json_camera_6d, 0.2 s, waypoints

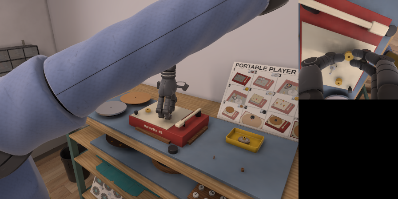R 85 72 918, 3 92 38, -44 35 -82, 14, tips 0 -20 158, 15 18 161, -15 15 160. Base. Camera 506, -3 -92 -39
{"arm": {"position": [0.085, 0.072, 0.918], "rotation": [0.897, 0.144, -0.418, -0.442, 0.353, -0.825], "gripper": 0.014, "thumb": [0.000, -0.020, 0.158], "index": [0.015, 0.018, 0.161], "middle": [-0.015, 0.015, 0.160]}, "base": [0.000, 0.000, 0.000]}

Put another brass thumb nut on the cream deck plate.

{"arm": {"position": [0.085, 0.074, 0.919], "rotation": [0.897, 0.144, -0.418, -0.441, 0.353, -0.825], "gripper": 0.000, "thumb": [0.000, -0.016, 0.157], "index": [0.015, 0.012, 0.158], "middle": [-0.015, 0.012, 0.159]}, "base": [0.000, 0.000, 0.000]}
